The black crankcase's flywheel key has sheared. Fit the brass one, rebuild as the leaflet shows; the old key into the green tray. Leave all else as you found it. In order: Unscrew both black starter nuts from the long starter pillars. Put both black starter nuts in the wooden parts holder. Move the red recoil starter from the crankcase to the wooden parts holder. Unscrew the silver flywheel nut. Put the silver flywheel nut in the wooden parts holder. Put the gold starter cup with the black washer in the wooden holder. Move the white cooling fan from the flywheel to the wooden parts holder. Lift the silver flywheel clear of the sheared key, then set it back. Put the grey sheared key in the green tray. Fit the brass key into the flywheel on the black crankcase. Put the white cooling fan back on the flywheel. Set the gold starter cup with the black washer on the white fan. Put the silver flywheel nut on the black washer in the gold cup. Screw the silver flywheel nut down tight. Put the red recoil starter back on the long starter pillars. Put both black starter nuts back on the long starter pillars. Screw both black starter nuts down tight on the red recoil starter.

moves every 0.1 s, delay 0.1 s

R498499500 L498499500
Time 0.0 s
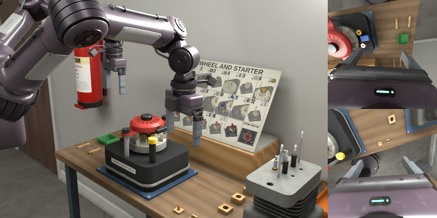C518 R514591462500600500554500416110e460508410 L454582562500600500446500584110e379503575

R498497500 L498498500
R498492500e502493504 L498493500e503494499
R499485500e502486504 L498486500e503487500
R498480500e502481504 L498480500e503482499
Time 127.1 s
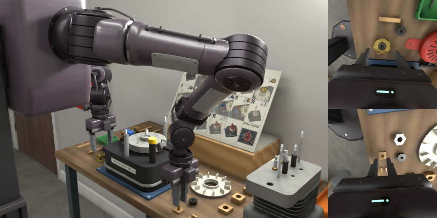C518 R513646465500600500570500572022e537531411 L440639554500600500571500571068e383528579

R499506499500500500500
hold
hold
R499499500500500500478
hold
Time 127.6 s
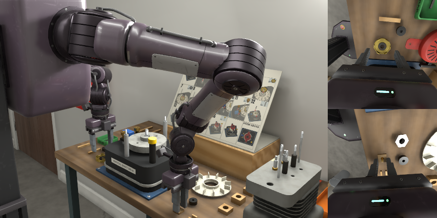C518 R513648465500600500570500572022e537531411 L440639554500600500571500571068e383528579

hold
R500500499
hold
hold
hold
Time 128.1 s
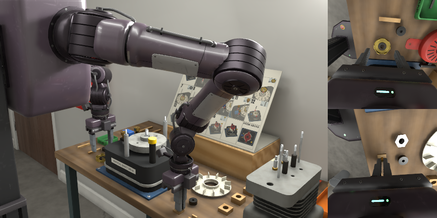C518 R513648465500600500570500572005e537531411 L440639554500600500571500571068e383528579

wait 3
R499500499
hold
hold
R499493499
R499485499
R499477499
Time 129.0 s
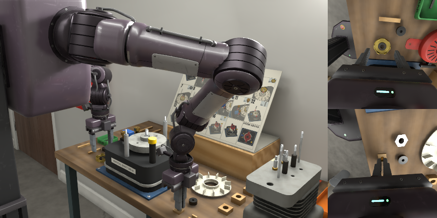C518 R513645465500600500570500572005e537530410 L440639554500600500571500571068e383528579

R499470500e500486494
R499460502e500482493
R498451504e499481493
R495447510
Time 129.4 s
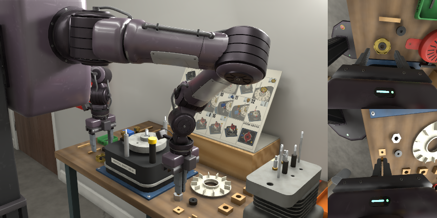C518 R513628466500600500570500572005e537523405 L440639554500600500571500571068e383528579

R492445515
R489448523
R486453531e507471536
R482461540e505460552
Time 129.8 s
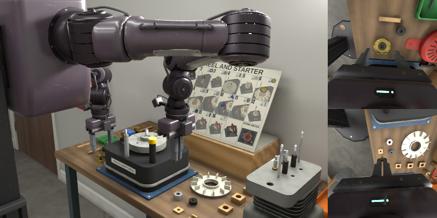C518 R509606475500600500570500572005e539513413 L440639554500600500571500571068e383528579

R480469546e498459561
R478480550e494472561
R477489552e490485560
R477498553e487495559 L499499499
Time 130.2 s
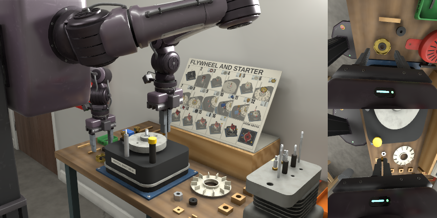C518 R500596497500600499570500572005e536500440 L440639554500600500571500571068e383528579

R477505552
R478511548
R481515543
R488514529
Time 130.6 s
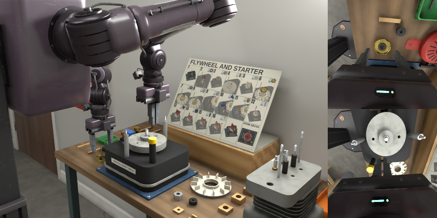C518 R490601519500600499570501572005e528503463 L440639554500600500571500571068e383528579

R494511515
R498506505
hold
hold
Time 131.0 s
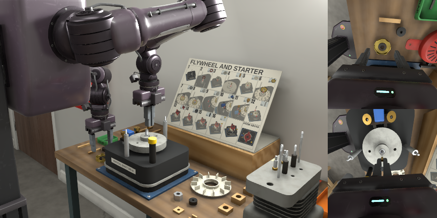C518 R488604524500600500570500572005e526506467 L440639554500600500571500571068e383528579

hold
hold
hold
hold
R501499497
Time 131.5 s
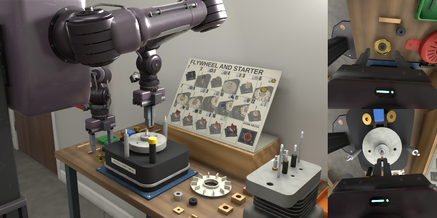C518 R489604524500600500570500572005e526506467 L440639554500600500571500571068e383528579

hold
hold
hold
R499506499500501500500
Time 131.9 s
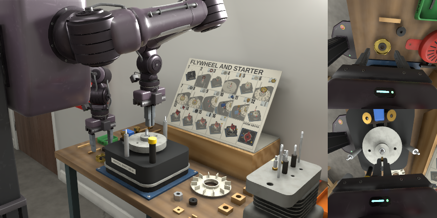C518 R489604524500600500570500572005e526505467 L440639554500600500571500571068e383528579

R499512499
R500514499
R500513499e498505504
R500508499
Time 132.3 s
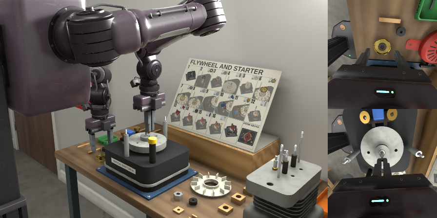C518 R489610524500600500570500571005e526508468 L440640554500600500571500571068e383528579

hold
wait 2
R500500498
R500502499
R500502499
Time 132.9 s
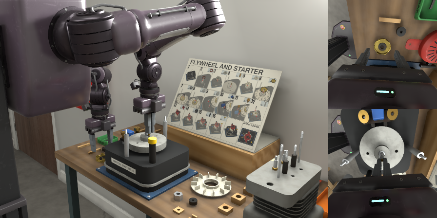C518 R489611524500600500570500571005e526509468 L440639554500600500571500571068e383528579

R500502499
R499503498
R499504498
R500505499
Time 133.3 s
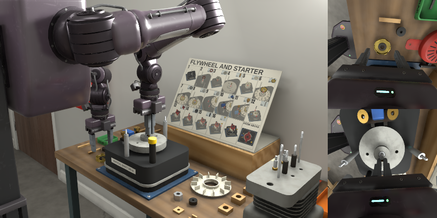C518 R489612524500600500570500571005e526510469 L440639554500600500571500571068e383528579

R500504499
hold
R500500498
hold
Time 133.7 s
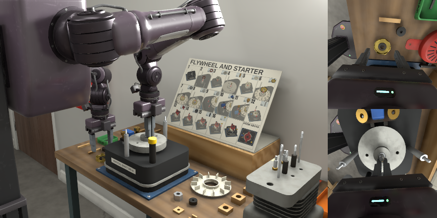C518 R489614524500600500570500571005e525511469 L440639554500600500571500571068e383528579

hold
R500499499500500499511
hold
hold
hold
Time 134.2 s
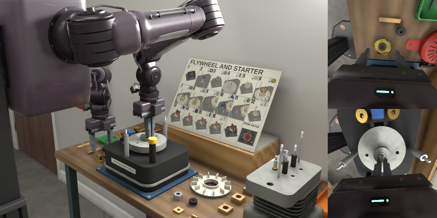C518 R489614524501600500570500571007e525510469 L440639554500600500571500571068e383528579

hold
hold
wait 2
R500492498
R501484498
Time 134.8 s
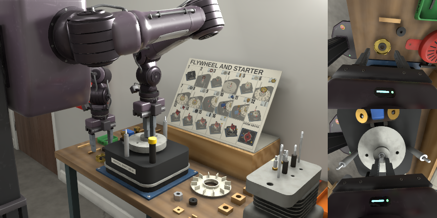C518 R489613524501600500570500571016e525510469 L440639554500600500571500571068e383528579

R504479497
R509480494501500500540
R523490487500500501540
R537503481500500501540e515497473
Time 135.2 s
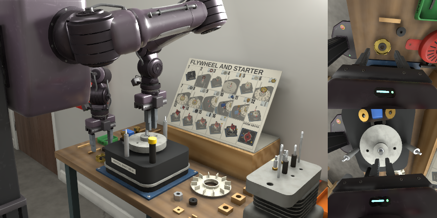C518 R492605522501600500570499571016e529506463 L440639554500600500571500571068e383528579

R547514478500500500540
R549521476500500500540
R548526476500500500531
R547527477
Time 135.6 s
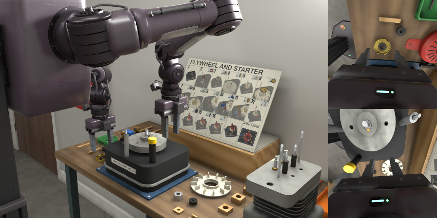C518 R512612513500600500570500571057e535509450 L440639554500600500571500571068e383528579

R546530478e507511482
R544532479e505513487
R540533481e504522489
R533533484e503525490 Le501501500
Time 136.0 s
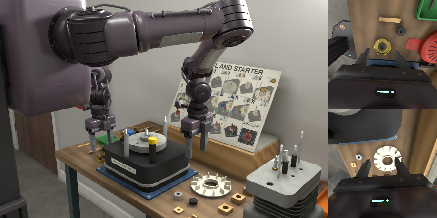C518 R533626504500600500570500571066e538515442 L440639554500600500571500571068e383528579

R521527489
R510517494
R502508498
hold
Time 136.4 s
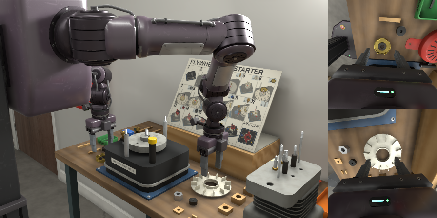C518 R541637500500600500570500571066e538521441 L440639554500600500571500571068e383528579

hold
hold
R500499499
hold
R500502499 L499502499
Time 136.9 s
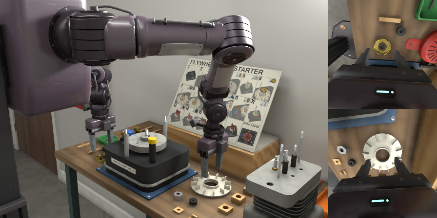C518 R541637500500600500570500571066e538521441 L440639554500600500571500571068e383528579

R499507499 L499507499
R499514499 L499514499
R499521500 L499521500
R499522500 L500522500500499500500
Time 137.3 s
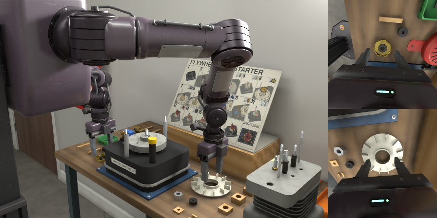C518 R541643500500600500570500571066e538525443 L440646554500600500571500571068e384532578

R499516500 L499517499
R500509499 L499509499
L499503499
hold
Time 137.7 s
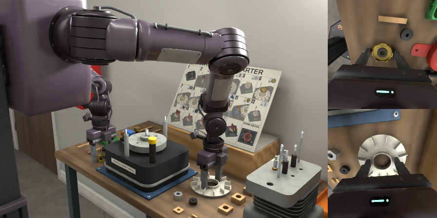C518 R541649500500600500570500571066e537528444 L440651554500600500570500571068e386534577

hold
R499499499500500500479 L499499499501500500480
hold
L500499500500500500500
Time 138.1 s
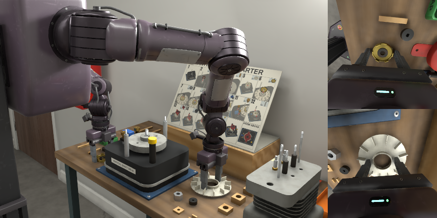C518 R541649500500600500570500571066e537528444 L440651554500600501570500571068e386534577

hold
hold
hold
L499500499
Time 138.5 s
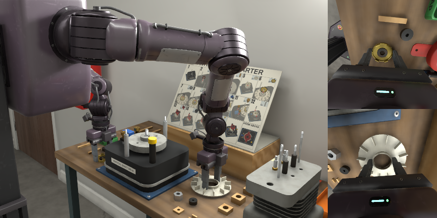C518 R541649500500600500570500571054e537528444 L440651554500600500570500571057e386534577

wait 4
R499499500
hold
R499499500
hold
hold
R499491499
R499482499
R499474500e502483496
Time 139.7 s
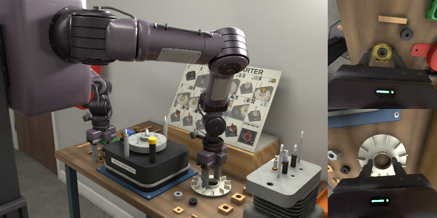C518 R541646500500600500570500571054e537526443 L440651554500600500570500571057e386534577

R499468499
R497463500
R493461501500500500500
R486455506
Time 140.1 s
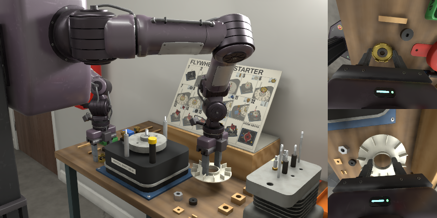C518 R540632500500600500570500571054e539517439 L440651554500600500570500571057e386534577

R478450510e498475502
R471450514
R467453515
R465455516
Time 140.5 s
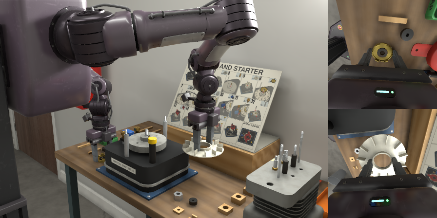C518 R530611506500600501570499571054e538507439 L440651554500600500570500571057e386535577

R462457517500501500500
R460460518e488474523
R458463519e484470527
R455468521e480470529
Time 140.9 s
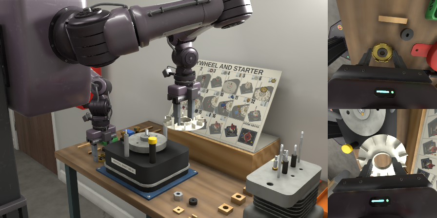C518 R513592513501600501571499570054e533496448 L440651554500600500570500571057e386534577

R453475521e478476531
R455490520e480491533
R459506518e484504534 Le505499501
R470527514e489516530
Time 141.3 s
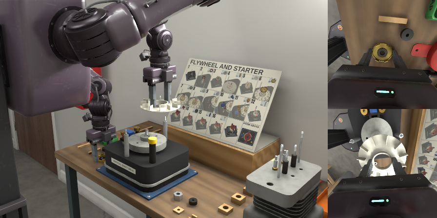C518 R493585523501600500571499571054e524491462 L440651554500600500570500571057e386534578

R481543509500501501500e493525526
R491551503e498533520
R497548500501500500500e501534513
R500536498
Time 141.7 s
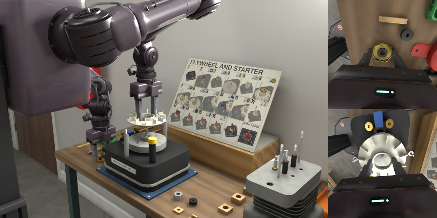C518 R486604527500600499571500570054e522503471 L439651554500600500570500571057e387534578

R500522498
R500509499
hold
hold
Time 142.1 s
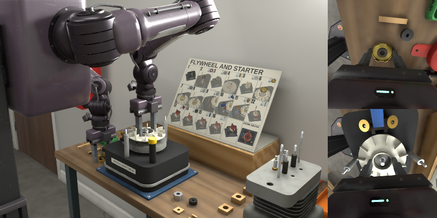C518 R486612527500600500571500570054e522507473 L439651554500600500570500571057e386534578

hold
hold
R501499498
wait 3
R500500498
R500501498
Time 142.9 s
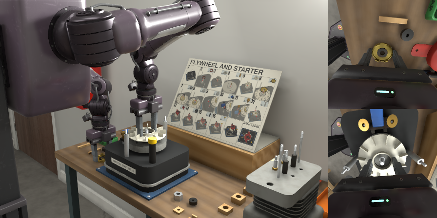C518 R486612526500600500571500570054e522507472 L439651554500600500570500571057e386534578

R500502498
R500504499
R500505499
R500505499
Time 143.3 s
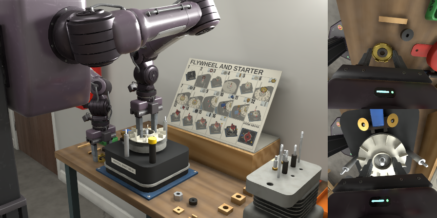C518 R486614526500600500571500570054e522508473 L439651554500600500570500571057e386534578

R500504499
R500505498
R500506498
R500507498
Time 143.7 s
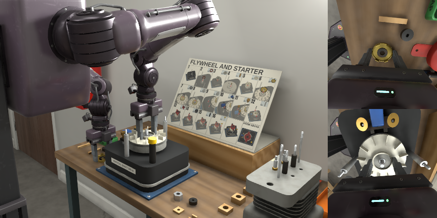C518 R486616526500600500571499570054e522510473 L439651554500600500570500571057e387534578

R500507499
R500508499
R500507499
R500507498
